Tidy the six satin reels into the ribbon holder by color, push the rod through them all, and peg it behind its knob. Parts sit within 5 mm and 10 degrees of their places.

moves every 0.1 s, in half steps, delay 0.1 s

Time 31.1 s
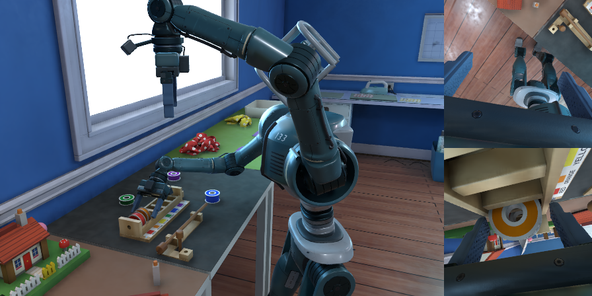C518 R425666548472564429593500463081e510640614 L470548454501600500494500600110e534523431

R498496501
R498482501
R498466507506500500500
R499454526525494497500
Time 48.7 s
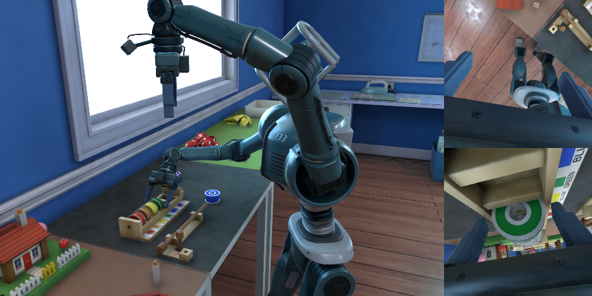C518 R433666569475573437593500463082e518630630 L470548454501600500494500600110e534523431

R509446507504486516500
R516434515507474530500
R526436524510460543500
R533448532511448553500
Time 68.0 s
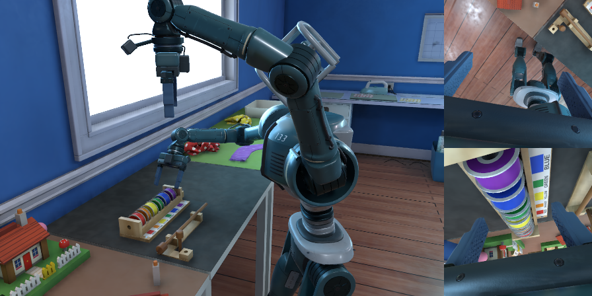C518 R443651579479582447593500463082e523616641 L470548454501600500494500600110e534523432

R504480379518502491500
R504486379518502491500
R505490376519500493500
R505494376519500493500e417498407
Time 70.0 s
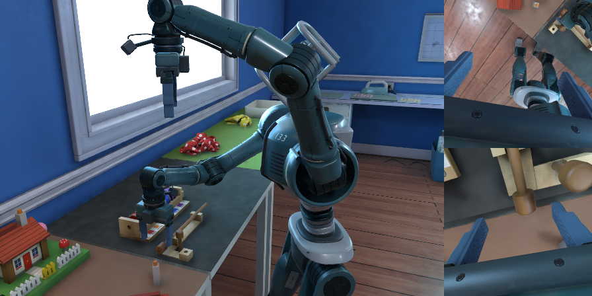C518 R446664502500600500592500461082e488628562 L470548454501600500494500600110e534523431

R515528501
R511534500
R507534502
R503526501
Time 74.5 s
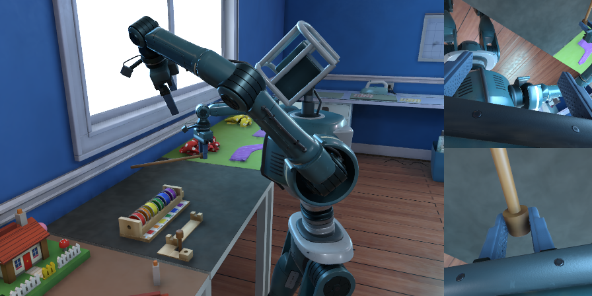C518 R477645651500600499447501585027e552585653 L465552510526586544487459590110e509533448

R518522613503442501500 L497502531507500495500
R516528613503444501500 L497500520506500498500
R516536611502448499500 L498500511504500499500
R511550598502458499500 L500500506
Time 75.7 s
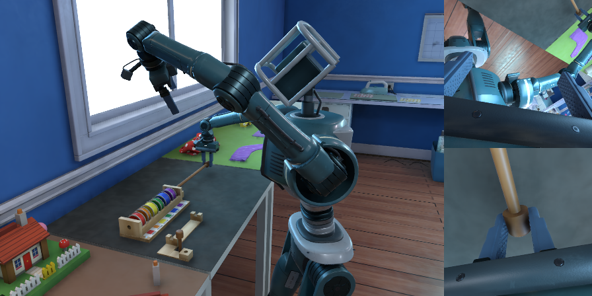C518 R480670686500600500407500538027e543592652 L464552516528583548486454588110e507535452

R500500500
hold
R499500496500498500500
R497500491
R493500486
R492500484502498499500
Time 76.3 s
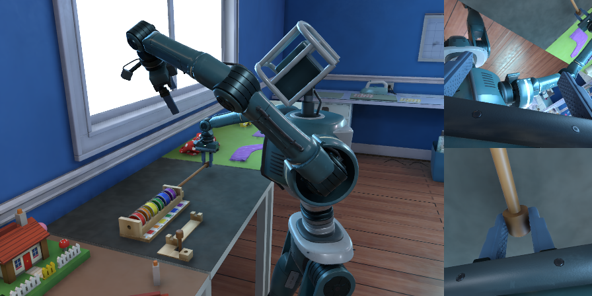C518 R480670685500600500407500537027e544592652 L464552516528583548486454588110e507535452

R492500484
R494500483500500500500
R494500485
R495500487
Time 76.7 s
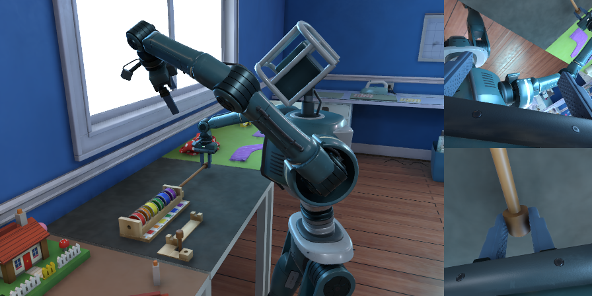C518 R478670682501600501407500536027e544592652 L464552516528583548486454588110e507535452

hold
hold
hold
R497500492
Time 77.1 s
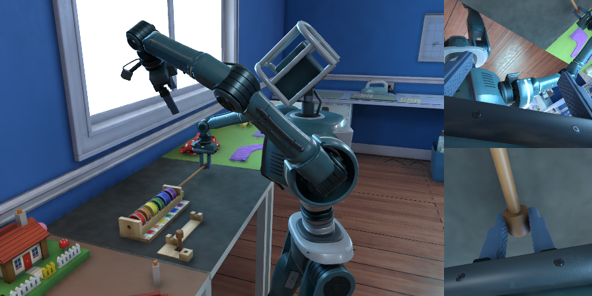C518 R477670680501600501407500536027e544592652 L464552516528583548486454588110e507535452

R491500482
R486500469
R483500459
R479500448
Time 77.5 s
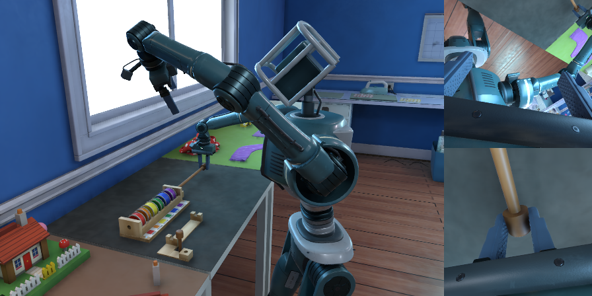C518 R476670675501600501407500536027e543592652 L464552516528583548486454588110e507535452

R477500443
R474500437
R474500435
R476500434
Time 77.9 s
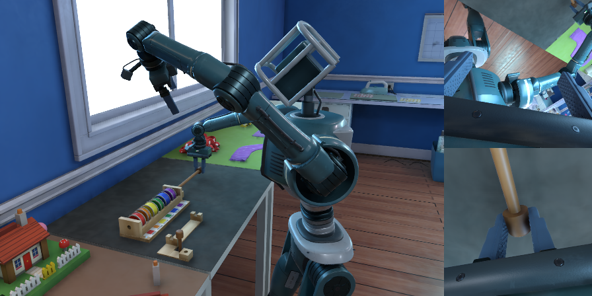C518 R471670663501600501407500536027e542593652 L464552516528583548486454588110e507535452

R476500434
R474500435
R474500435
R474500435
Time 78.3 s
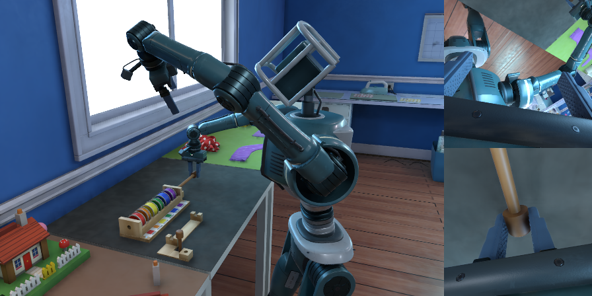C518 R466670651500600501407500537027e538595651 L464552516528583548486454588110e507535452

R474500437498500501500e469510492
R474500437
R474500435
R476500434
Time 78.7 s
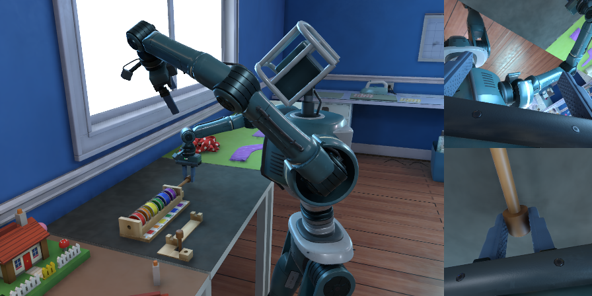C518 R461670638500600500407500536027e533598650 L464552516528583548486454588110e507535452

R474500435
R475500439
R477500444
R484500457
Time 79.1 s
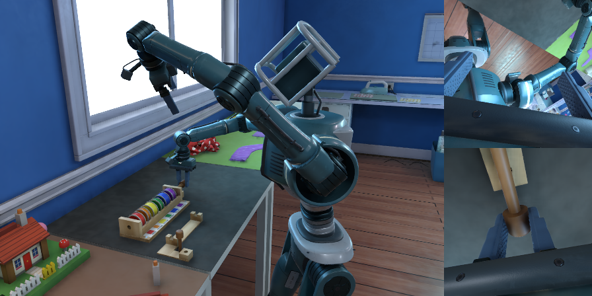C518 R455670623500600501407500536027e526601647 L464552516528583548486454588110e507535452

R489500470
hold
R499500496
hold
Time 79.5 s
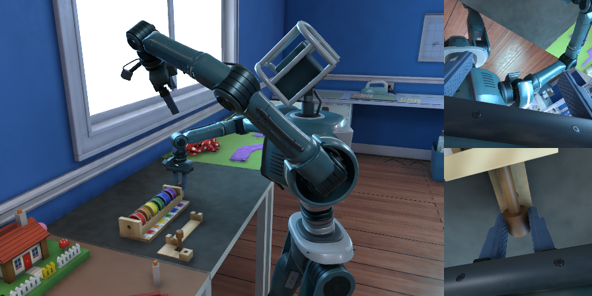C518 R453670618500600500407500536027e522603645 L464552516528583548486454588110e507535452

hold
R497500492
R494500485
R492500477
R491500476
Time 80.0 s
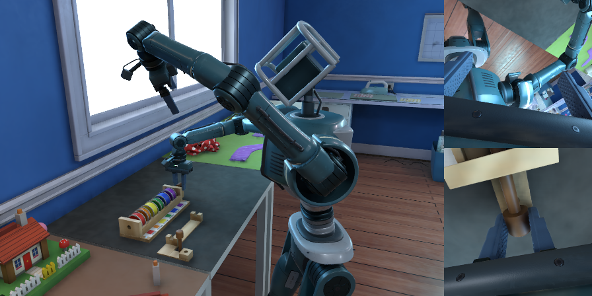C518 R452670616500600500407500536027e521603644 L464552516528583548486454588110e507535452

R490500474
R489500476
R491500476
R491500476
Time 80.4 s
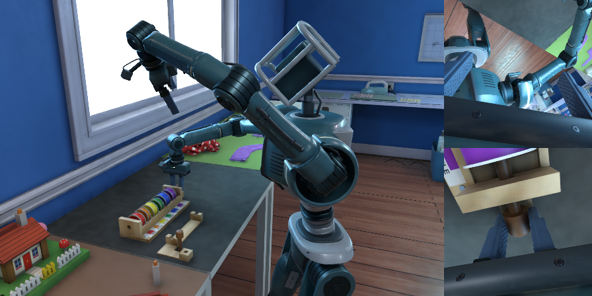C518 R450670611500600501407500536027e518605642 L464552516528583548486454588110e507535452

R492500479
R494500483
hold
R499500496
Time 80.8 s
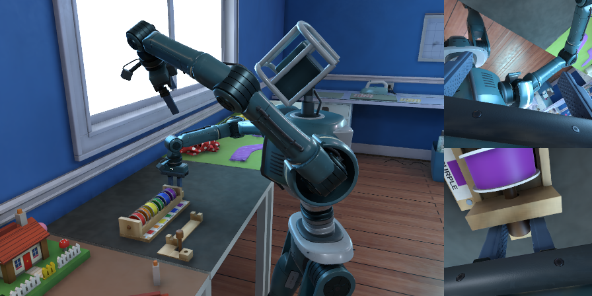C518 R448670606500600501407500536027e515606640 L464552516528583548486454588110e507535452

hold
hold
R500500500500500500520
hold
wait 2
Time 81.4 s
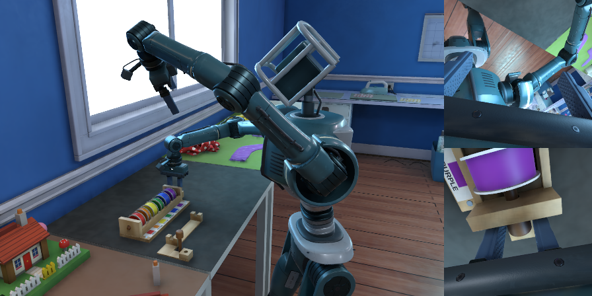C518 R448670606500600501407500536033e515606640 L464552516528583548486454588110e507535452

R500498500
R500486500
R500470500
R500448500e500474506
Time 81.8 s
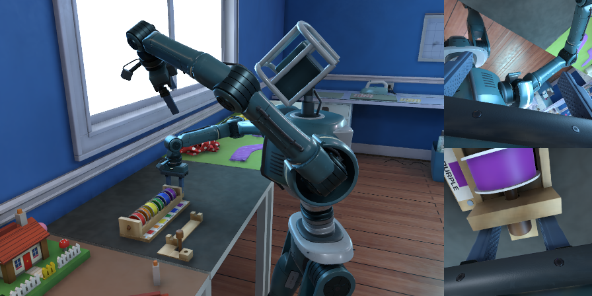C518 R448669606500600501407500536047e515606640 L464552516528583548486454588110e507535452

R501430497e498470505
R503420484500502500500e494478500
R506426464499504498500
R514450433499508498500
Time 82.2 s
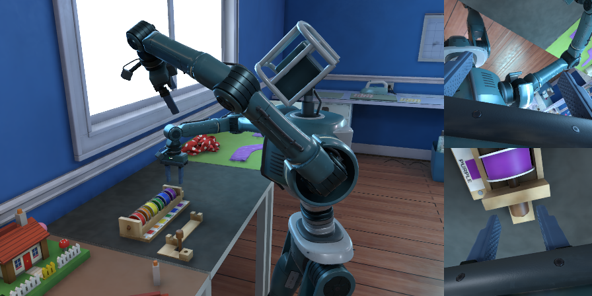C518 R448655605500600501407500537047e514601641 L464552516529583548486454588110e507535452

R518476404500514500500
R520496382500516500500
R521504373500518500500
R523508368499518498500e441516445
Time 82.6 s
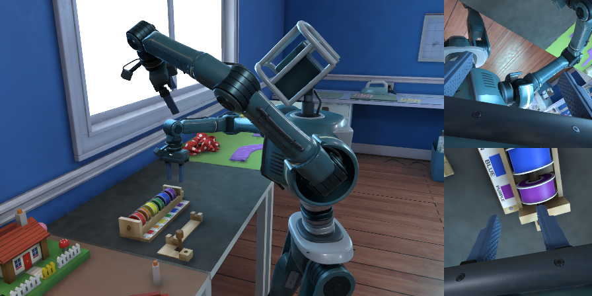C518 R452648587500600501411500545047e508602636 L464552516528583548486454588110e507535452

R525508367499518498500e437512434
R523506368498518501500
R523508368498518501500
R523508368498518501500
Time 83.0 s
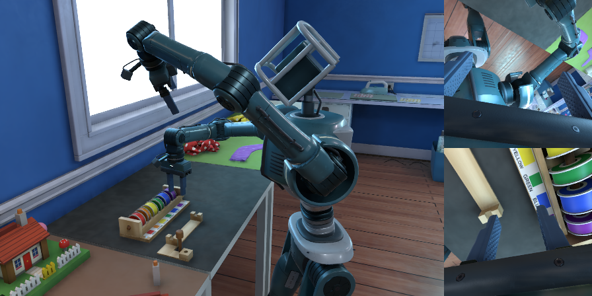C518 R456650563501600501416500554047e495605623 L464552516529583548486454588110e507535452

R524508369499518498500
R524506369499520498500
R524506369498518501500
R522506381498516501500
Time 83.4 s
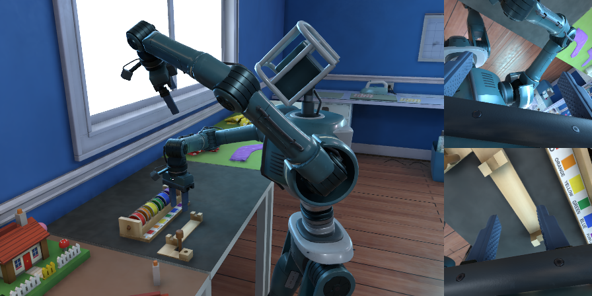C518 R462651531501600501425500567047e484609601 L464552516528583548486454588110e507535452

R519506397500514500500
R513504425500510500500
R508502452498506501500e494494460
R502500478e496492484
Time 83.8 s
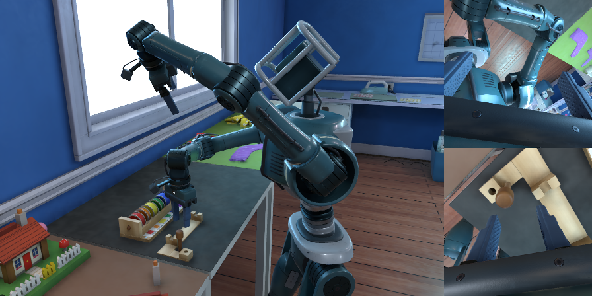C518 R466653510500600501432499574047e480611582 L464552516528583548486454588110e507535452

Re499496496
R500500500
hold
R500502500500500500491
R497510499
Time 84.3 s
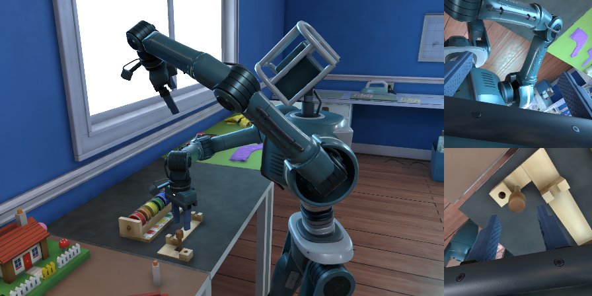C518 R466653507500600500433500574047e480610580 L464552516528583548486454588110e507535452

R495520498
R494530496
R494534496
R494532496
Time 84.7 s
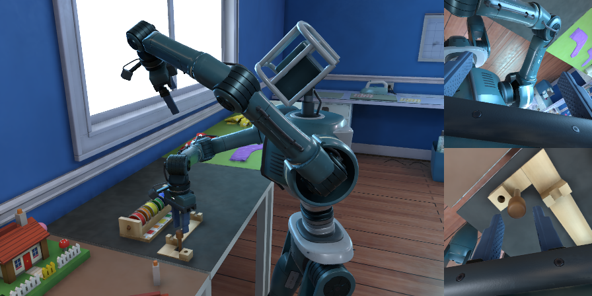C518 R465656506500600500433500574038e480612579 L464552516528583548486454588110e507535452

R494526496
R497514497
hold
hold
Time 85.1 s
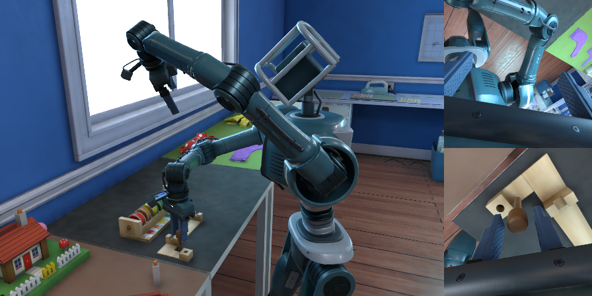C518 R464662505500600500433500574038e481614578 L464552516528583548486454588110e507535452

R500500500500502500462
hold
hold
hold
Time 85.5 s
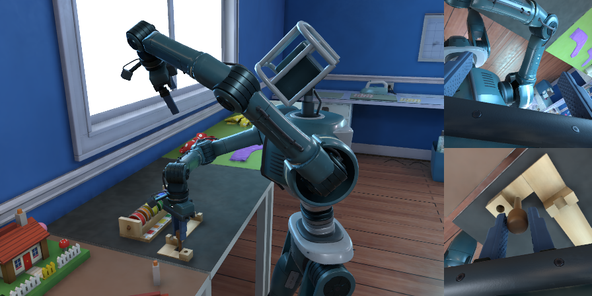C518 R464662505500600500434500575024e481614578 L464552516528583548486454588110e507535452

hold
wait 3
R500486500
R500470500
R500452500
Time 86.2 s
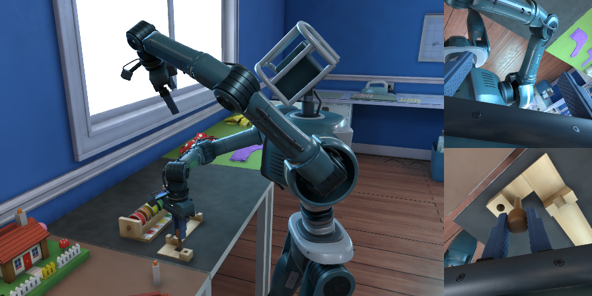C518 R464660505500600500434500575023e481614578 L464552516528583548486454588110e507535452

R500440504
R499430520e488448519
R496428540e489438538
R491446574e497438572
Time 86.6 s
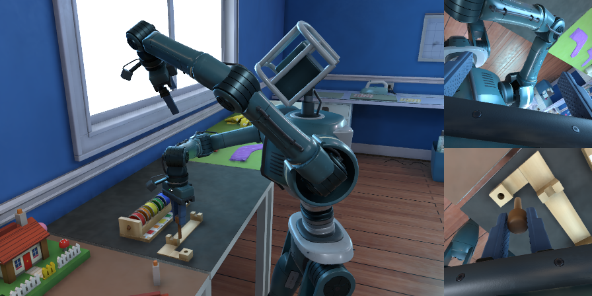C518 R464649507500600500434500575023e479607580 L464552516529583548486454588110e507535452

R488470600e510460596
R487488620e524482611
R487496626e535494611
R486498629
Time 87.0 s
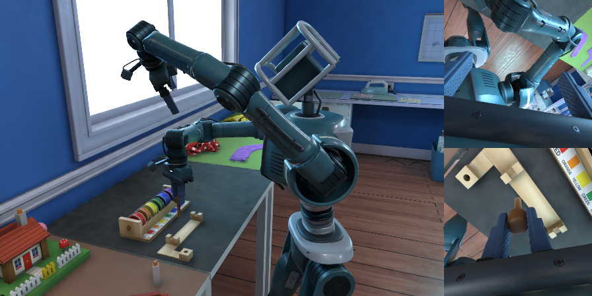C518 R462641526500600500434500575023e481598598 L464552516528583548486454588110e507535452

R484496630
R484496630
R486498629
R485498627
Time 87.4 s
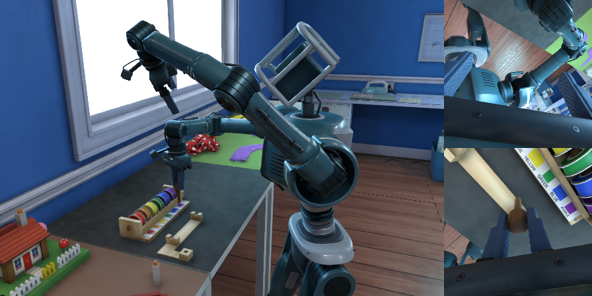C518 R459640557500600500434500575023e491598620 L464552516528583548486454588110e507535453

R486498629
R486496629e568486562
R484496630501500502500e568482556
R483496628
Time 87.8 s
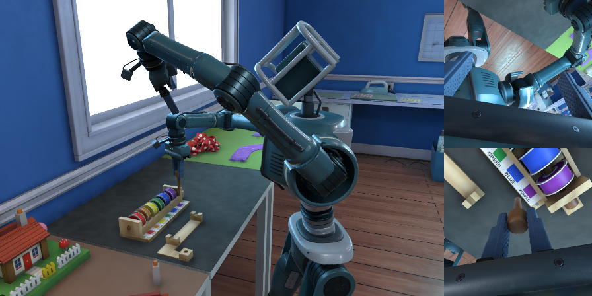C518 R456640580501600500434501575023e506596636 L464552516529583548486454588110e507535452

R486500624
R487510607
R490526587
R490546553
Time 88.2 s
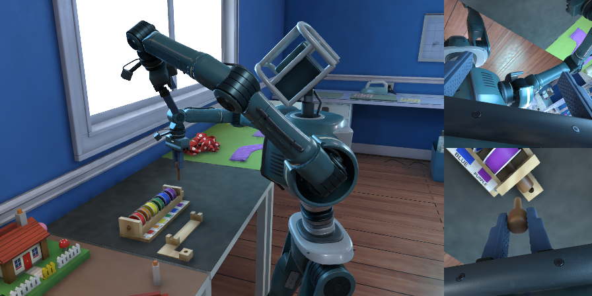C518 R453641608500600499434501575023e517594644 L464552516528583548486454588110e507535453

R493560526
R496556506
R497540499
R499520496
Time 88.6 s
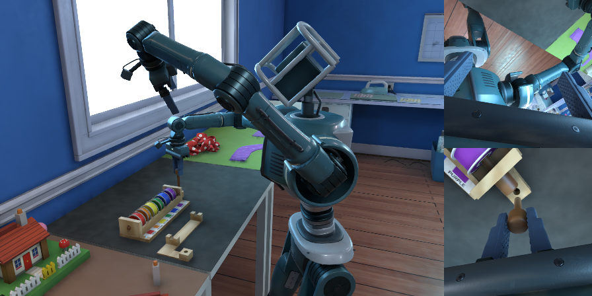C518 R451652613500600500434500575023e520597645 L464552516528583548486454588110e507535453

hold
hold
hold
R499504498501500502500
R497508497
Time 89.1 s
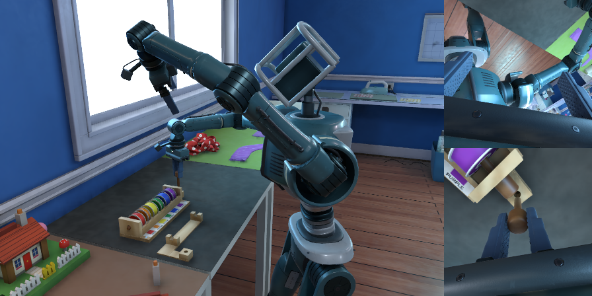C518 R451654613500600500434500575023e520598644 L464552516528583548486454588110e507535453

R496514495501500502500
R496516495499500503500
R499518498
R500518500
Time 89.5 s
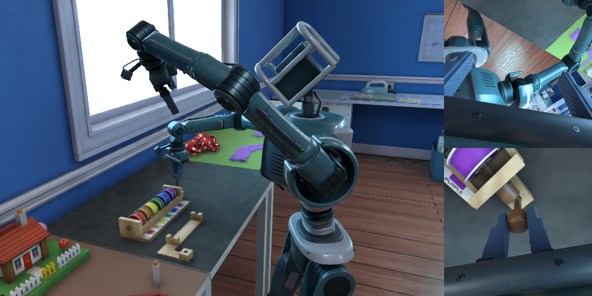C518 R451656612498600500434499575023e519598644 L464552516528583548486454588110e507535453

R500520500
R500524500
R500526500500500500500
R500526500
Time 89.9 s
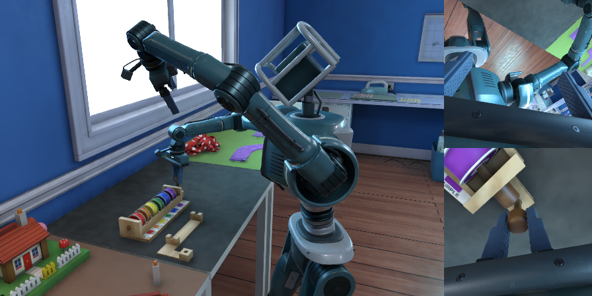C518 R451660612498600500434499575023e520599644 L464552516528583548486454588110e507535453

R500524500
R500520500
hold
R503522501
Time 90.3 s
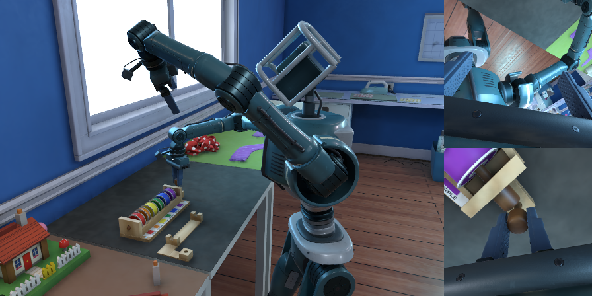C518 R450662612497600500434498575023e519600644 L465552515528583548486454588110e507535453

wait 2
R503516501
R503510501
R503506501
R503500501
